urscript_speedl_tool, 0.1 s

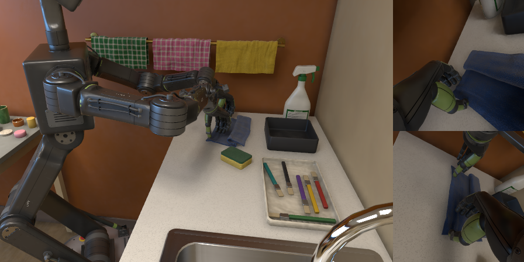R 72 541 1037, 0 100 -1, 59 1 81, 44, tips 15 17 124, 21 76 125, 4 76 125, -12 77 122, -28 79 109. L 130 545 1207, 0 100 0, -78 0 -62, 44, tips 15 -17 125, 21 -77 125, 4 -76 125, -12 -77 122, -27 -79 109. Base. Camera 1483, 0 46 89, 100 0 0

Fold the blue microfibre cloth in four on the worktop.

speedl(in_tool([0.006, 0.005, 0.034, -0.02, -0.03, -0.35]), a=5) # right
rq_move(136) # right
set_thumb([0.000, 0.000, 0.000]) # right
set_index([0.000, 0.000, 0.000]) # right
set_middle([0.000, 0.000, 0.000]) # right
set_ring([0.000, 0.000, 0.000]) # right
set_little([0.000, 0.000, 0.000]) # right
speedl(in_tool([0.002, 0.009, 0.036, 0.00, 0.00, -0.03]), a=5) # left
rq_move(138) # left
set_thumb([0.000, 0.000, 0.000]) # left
set_index([0.000, 0.000, 0.000]) # left
set_middle([0.000, 0.000, 0.000]) # left
set_ring([0.000, 0.000, 0.000]) # left
set_little([0.000, 0.000, 0.000]) # left
set_base([0.000, 0.000, 0.00])
